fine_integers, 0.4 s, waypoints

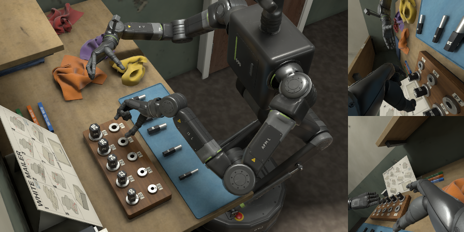R 521 -257 146, -5 97 -23, 99 9 14, 96, tips 15 -12 123, 21 106 124, 4 106 125, -13 107 122, -28 104 102. L 548 7 129, 75 9 -65, -11 99 1, 48, tips 15 -5 123, 15 -92 125, 6 -44 74, -10 -40 66, -21 -39 60. Base. Camera 752 881 1227, -27 -59 -76, -92 38 3
52116,-25679,14627,-12421,-15185,-11520,9600,1495,-1205,12306,2110,10566,12424,395,10633,12532,-1254,10669,12162,-2815,10436,10223,54787,679,12915,-1167,22813,654,4762,1513,-506,12289,1538,-9162,12476,586,-4375,7434,-985,-4030,6587,-2136,-3896,5972,0,0,0

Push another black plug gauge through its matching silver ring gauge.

52103,-25689,14633,-12423,-15187,-11517,9600,1492,-1201,12307,2112,10562,12425,393,10631,12533,-1256,10666,12164,-2816,10434,10224,50274,-419,11197,-1363,26909,403,2598,1631,-1784,10587,1666,-7329,10774,576,-4314,7496,-983,-4018,6503,-2129,-3926,5944,-3,-6,3
